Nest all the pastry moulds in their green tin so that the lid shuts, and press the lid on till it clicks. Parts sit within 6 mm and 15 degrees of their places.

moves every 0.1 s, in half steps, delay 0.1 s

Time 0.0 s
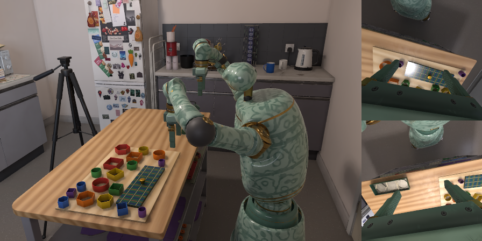C521 R523597601500600500482500402110e552569662 L491626518500600500482500402110e513587449

hold
R503492500 L503492500e506488500
R506478500e507482498 L504478498e516466501
R507462498500500503500e512466495 L506460500500500503500e523446502
R507450498e518454492 L506450500e526436504
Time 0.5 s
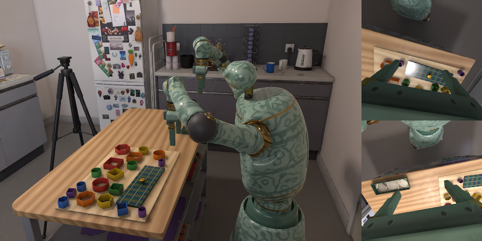C521 R523594601500600500482500402110e553567662 L492623517500600499482500402110e515583449

R504444498e521448489 L503444500e526434504
R500452500e516452491 L500450500e520442505
R499458501e514456494 L500458500e517448505
R499460501e514456494 L500460500e516450506
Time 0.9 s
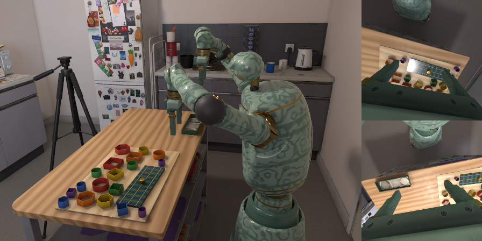C521 R524583600499600500482500402110e557556660 L492612517500600499482499402110e520569451

R499466501e511460494 L499466501e513452506
R497480500501500499500e505470497 L497482500501500499500e509464505
R496496502e500488500
R497502500499500499500e499500501 L497500500500500500500
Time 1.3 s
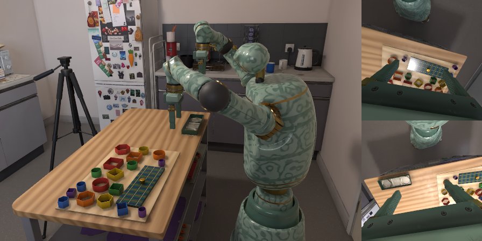C521 R523577601500600501482501402110e559548659 L492606518500600500482500402110e523559452

hold
hold
hold
L493502478500500500460
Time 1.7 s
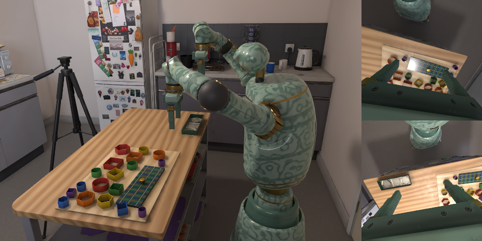C521 R523578601501600500482500402110e559548659 L491606518500600499482500402110e523559452

L481510456500502500460
L471522434500502500460
L464534420500500500469
L461546414
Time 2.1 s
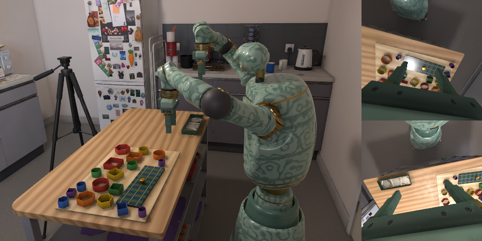C521 R523578601501600500482500402110e559548659 L486610507500600500481500402070e524563447

L461552414499502501500
L463556419
L464560423
L465564425
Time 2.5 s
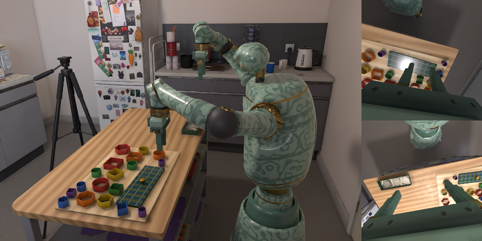C521 R523577601500600500482500402110e559548659 L478622488501600500481500402039e528575437

L466568427500502503500
L468572428
L468574431
L468576434
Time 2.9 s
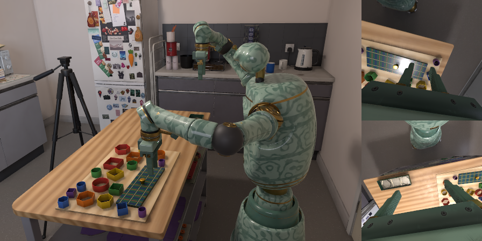C521 R523577601500600500482500402110e559548659 L470638472500600500480500402039e531585432

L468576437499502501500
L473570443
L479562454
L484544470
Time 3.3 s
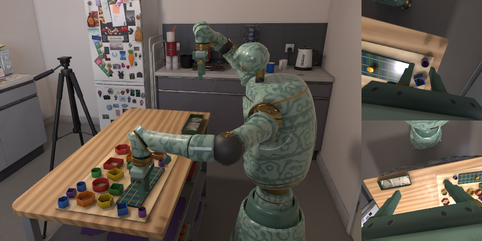C521 R523577600500600500482500402110e559548659 L464654459501600500479500402039e531592431

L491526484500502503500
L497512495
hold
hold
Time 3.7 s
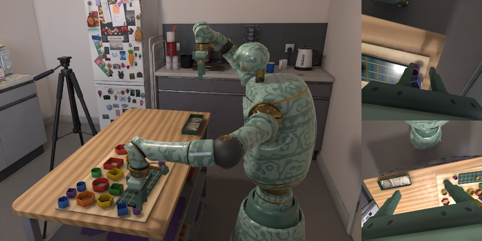C521 R523577601501600500482500402110e559548659 L462660456500600500478500402039e531594431

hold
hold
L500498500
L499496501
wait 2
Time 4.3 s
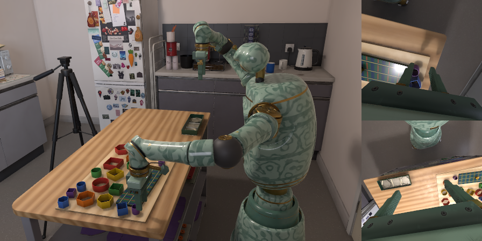C521 R523577601501600500482500402110e559548659 L462659456499600500478500402039e531594431

hold
L474508520
L448516537
R499500501 L461520529
L488520511
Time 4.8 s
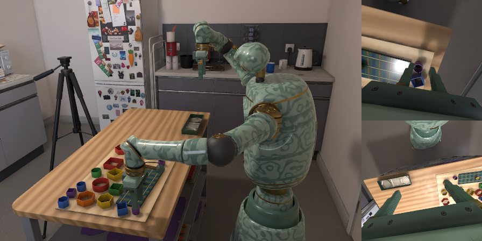C521 R523577600500600500482500402110e559548659 L456661460500600500478500402039e525595435

L500524500
L501528499500500500500
L501520501
L501508501500500500485
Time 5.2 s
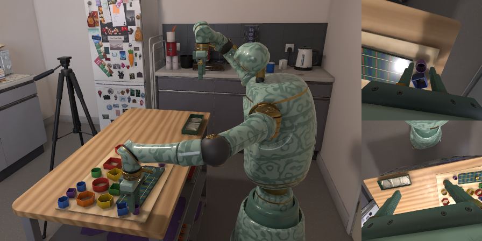C521 R523577600500600500482500402110e559548659 L455667461500600500478500402039e522597437

hold
L501500499
hold
L500500500
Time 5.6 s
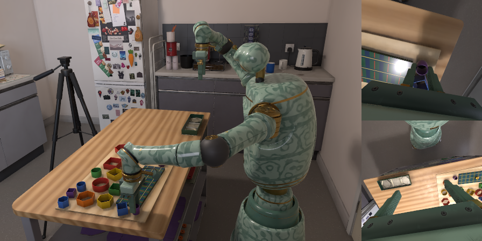C521 R523577600500600500482500402110e559548659 L455668461500600500478500402028e522597437

L501500501500500500495
hold
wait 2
L500466500e504478498
L502436504500498500500
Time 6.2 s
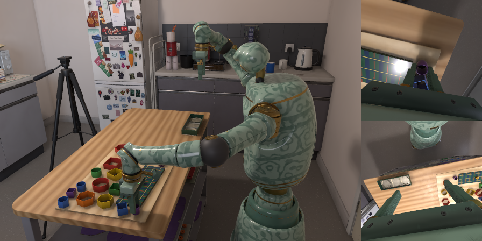C521 R523577601501600500482500402110e559548659 L455668461500600500478500402028e522597437

L510434519500496500500
L516452539500492500500
L523462564500492500500
L529468585501492499500
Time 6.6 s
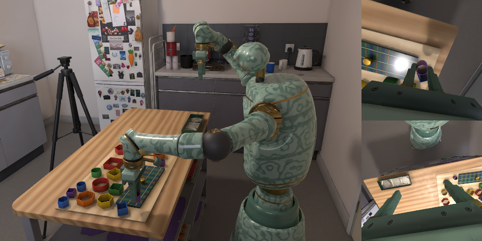C521 R523577601501600500482500402110e559547659 L456656466499600500481500402028e524591437

L534480594501492499500
L537490597501492499500
L537496597501492499500
L537500597500490500500
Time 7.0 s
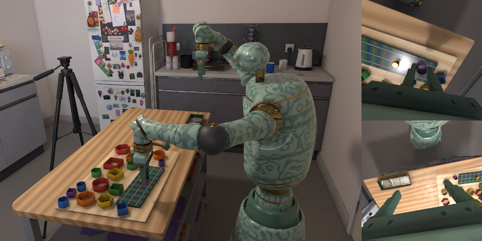C521 R523577601501600500482500402110e559547659 L463651485499600500487500401028e521588440

L535504599500490500500e468478541
L535506596501492499500
L533506586501492499500
L528508573501492499500
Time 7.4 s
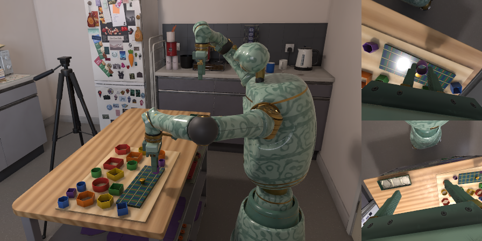C521 R523577601501600500482500402110e559548659 L471652506500600499495499400028e514584449

L520508553501494501500
L513508530
L506504514
L502500504501500499500
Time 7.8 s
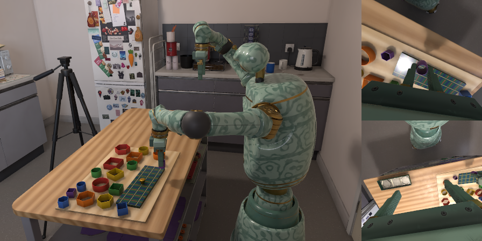C521 R523577601501600500482500402110e559548659 L476654518499600500499500400028e510583455

hold
hold
hold
B500500495
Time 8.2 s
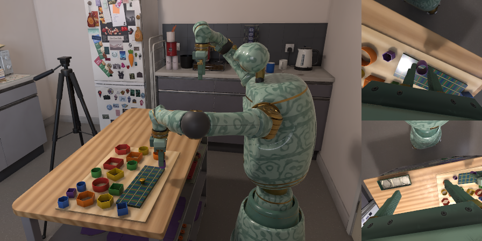C521 R523577601501600500482500402110e559548659 L476654519500600500499500400028e509583456

B500500487
B500500477
B501500468
B501500459
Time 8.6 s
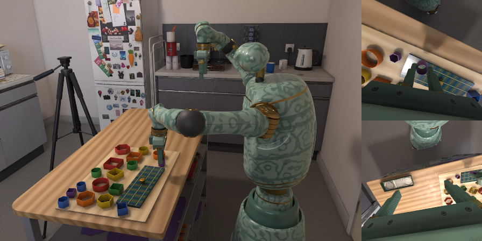C521 R526577605501600500477500403110e563548661 L474654526500600500494500400028e506583460

B500501451
B500501443
B501500436
B501500431
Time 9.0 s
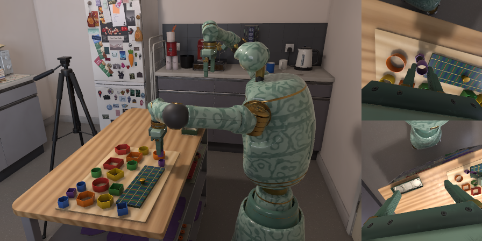C521 R535577618501600500462500408110e580548667 L472654548500600500478500402028e494583476

B501501427
B501501423
B501500421
B501500420
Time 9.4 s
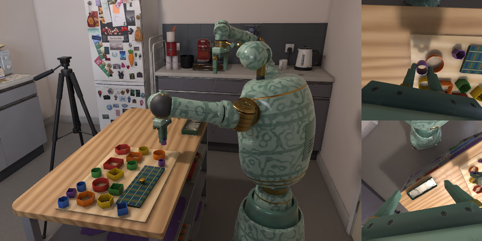C521 R552577633500600500442500419110e606548671 L475654579500600500457500410028e480583504

B501501420
B501501421
B501500424
B501500427
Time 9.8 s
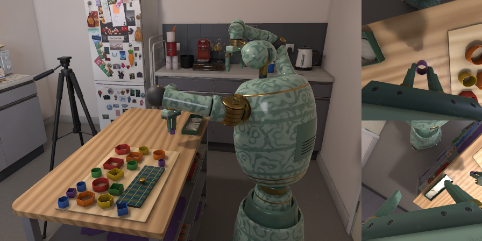C521 R574577645500600500424500435110e635548669 L486654612500600500436500423028e472583537

B501501432
B501501438
B501500445
B500500452
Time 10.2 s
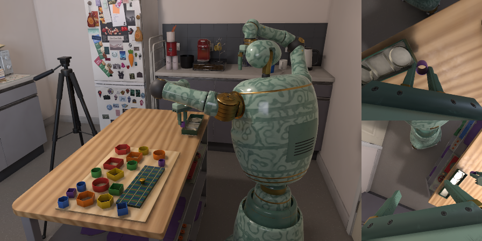C521 R593577651500600500413500452110e659548661 L500654636500600500422500437028e472583566

B500500460
B501500469
B501500479
B500500488
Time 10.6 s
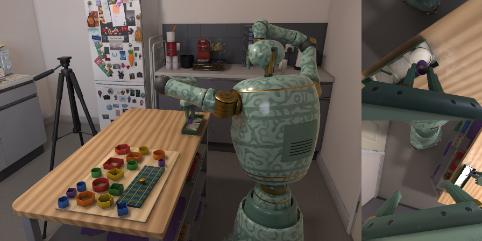C521 R605577652500600500408500462110e673548654 L511654648500600500416500446028e475583584

hold
hold
hold
hold
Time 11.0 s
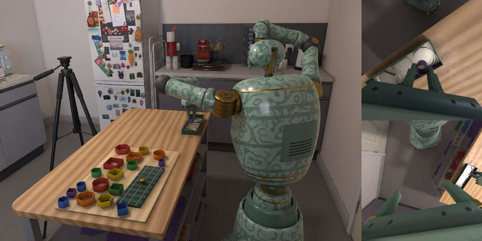C521 R606577652500600500407500463110e675548653 L512654649500600500415500448028e476583586

hold
hold
L494520495
L490540493
L493536496
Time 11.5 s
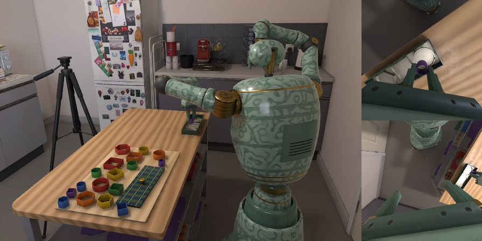C521 R606577652500600500407500463110e675548653 L511656648500600500415500448028e476584586

L497520497
L500518497
L501526499
L500534500
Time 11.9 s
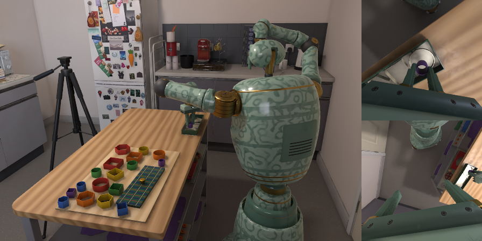C521 R606577652500600500407500463110e675548653 L510662648500600500415500447028e475587586

L500536500
L501526499
L501514499
L500508500
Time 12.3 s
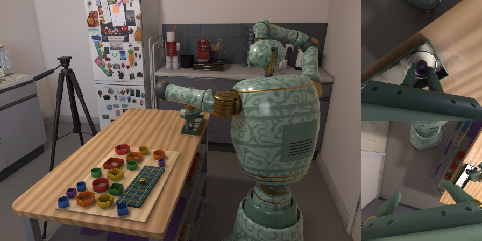C521 R606577652500600500407500463110e675548653 L510669648500600500415500448028e475591587

hold
hold
L500508500500500500510
L500508500500500500506
hold
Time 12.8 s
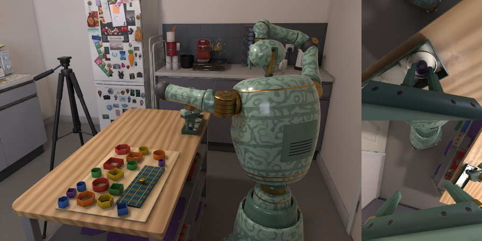C521 R606577652500600500407500463110e675548653 L510669648500600500415500448033e475591587

hold
L501482499
L501456499
L492448488
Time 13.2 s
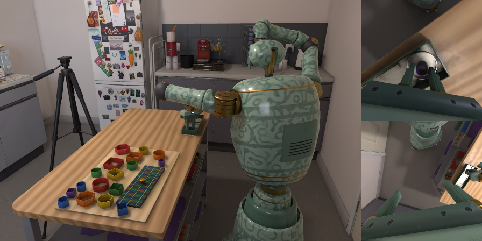C521 R606577652500600500407500463110e675548653 L510669648500600500415500448034e475591587

L477460469500498500500
L462476447500496500505
L448484426
L441488415499498499500
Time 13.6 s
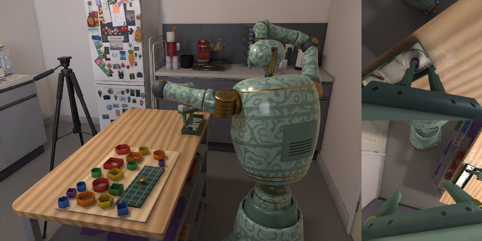C521 R606577652500600499407500463110e675548653 L504660640500600501416500446039e470588573

L441492413499496499500
L445496408
L448496405499498501500
L452498404499498501500
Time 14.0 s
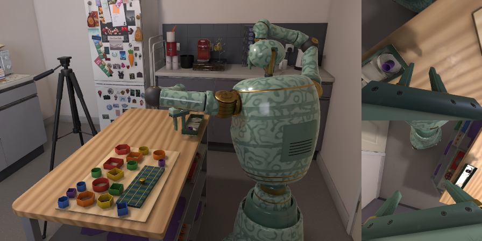C521 R606577652500600499407500463110e675548653 L493658623501600501417501445039e467590555

L458500400499496501500
L462500399
L467500398497498500500
L472502397497496500500e546552388
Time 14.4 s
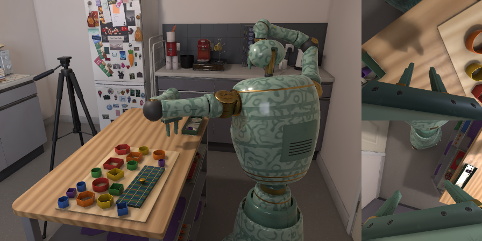C521 R606577652500600499407500463110e675548653 L483658601500600501418501443039e469598529

L476504395e556554392
L480504393500498500500
L484504392499496501500
L487506392e584536415
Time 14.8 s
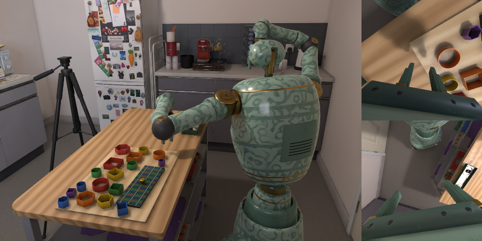C521 R606577652500600499407500463110e675548653 L477658579500600501419501441039e482609505

L488506393497498500500e589534424
L489506399497496500500e586530440
L491508408497496500500e578526455
L495508428
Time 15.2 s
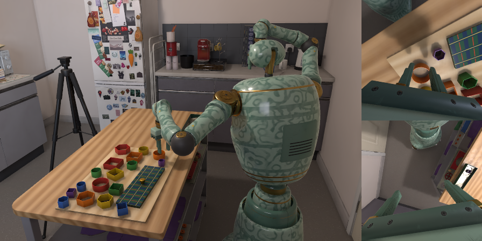C521 R606577652500600499407500463110e675548653 L474660556500600501421501439039e501617488

L497506452497498500500
L497504473
hold
hold
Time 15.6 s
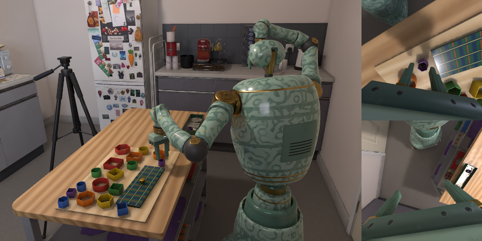C521 R606577652500600500407500463110e675548653 L474661545500600500422500438039e511620483

hold
hold
L496508502
L492520506
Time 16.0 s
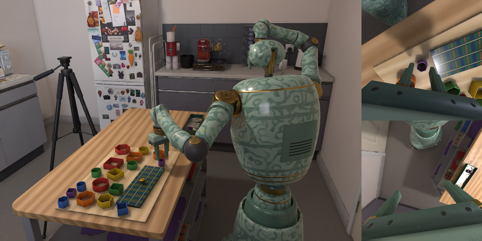C521 R606577652500600500407500463110e675548653 L473661545500600500422500438039e511619483

L495530506
L499530501
L501518499
L500506500501500501485e501494499
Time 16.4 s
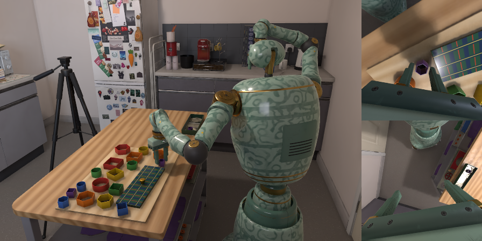C521 R606577652500600500407500463110e675548653 L472667545500600499422500438039e511623485

L500502500
L501502499
hold
hold
L500502500500500500494
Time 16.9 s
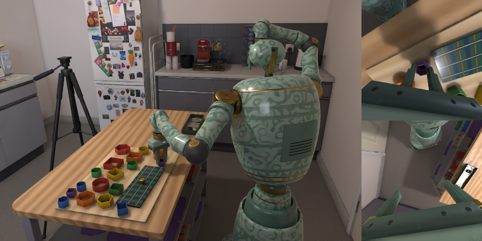C521 R606577652500600500407500463110e675547653 L472668545500600500422500438028e512622484

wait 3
L501468499
L500438503e480458495
L503448524500498500500
L504474552
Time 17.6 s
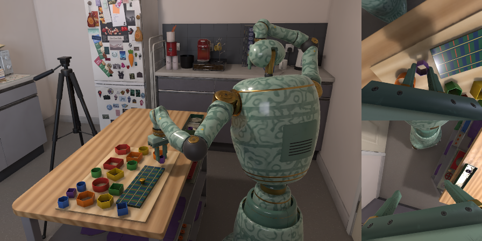C521 R606577652500600500407500463110e675547653 L472660546499600500422500438028e508615484

L506486578499498499500e424474542
L510488594501498499500e414474560
L512490604501498499500e412472569
L512492604503496500500e415470580
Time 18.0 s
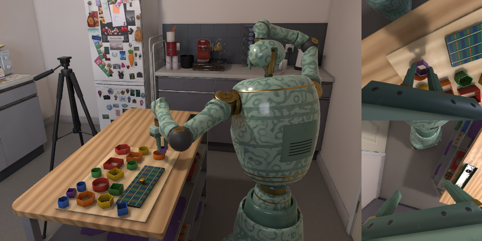C521 R606577652500600500407500463110e675548653 L474657564500600499423500436028e489609496

L512494604e427472588
L513494603503498500500e433468593
L513494603501496501500e442468598
L516496603
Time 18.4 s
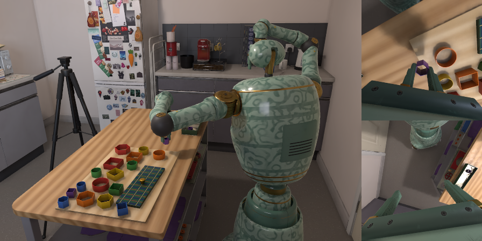C521 R606577652500600500407500463110e675548653 L476656584500600500424500435028e477603511

L517496604503498500500
L519496602501498499500
L519494602501496499500
L521496602
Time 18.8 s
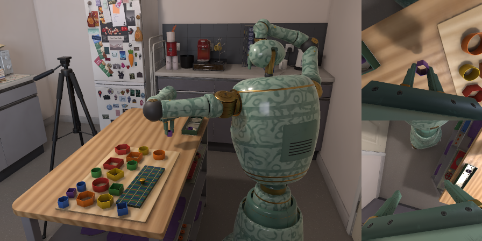C521 R606577652500600500407500463110e675548653 L480656607500600499426500433028e468596535

L525496601501498501500
L528496600501498501500
L530496602504496501500e514480604
L531498600
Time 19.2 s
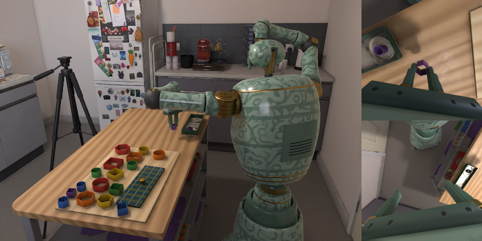C521 R606577652500600500407500463110e675548653 L486655629500600499427499432028e467592560

L535498599503498500500
L541498595501498501500
L544498595501496501500
L545500594
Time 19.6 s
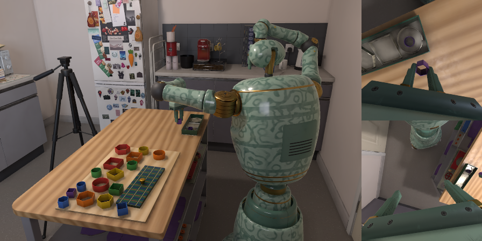C521 R606577652500600500407500463110e675548653 L494656651500600499429499430028e473589582

L549502592503498500500
L552500592503498500500
L555502589503496500500
L556502585
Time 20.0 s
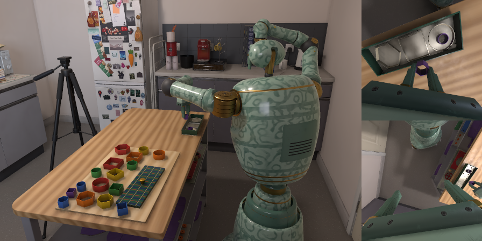C521 R606577652500600500407500463110e675548653 L506656671501600499430500428028e485590602

L552504576503498503500
L543504566503498503500
L530504548501498501500
L517502529503498500500
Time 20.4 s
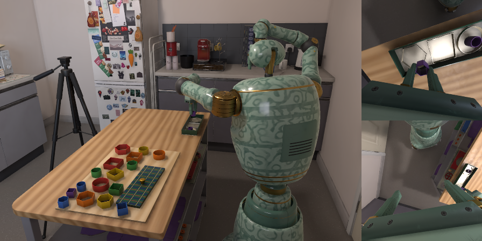C521 R606577652500600500407500463110e675548653 L517658688500600499432499427028e502593617

L508500512
hold
hold
hold
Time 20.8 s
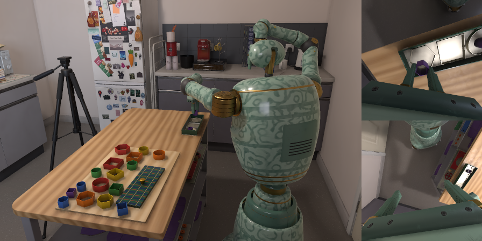C521 R606577652500600500407500463110e675548653 L520658691500600500433500426028e507595620

hold
L501510496500502500500
L505520494
L504526496
L501528499
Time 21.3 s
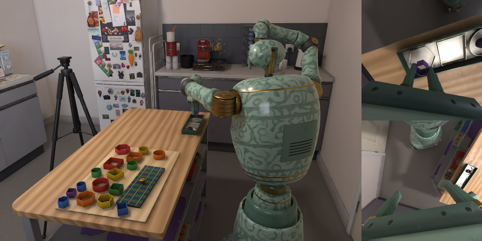C521 R606577652500600500407500463110e675548653 L520661691500600500432500427028e506596619

L500534500
L501536499
L500526500
L499514499
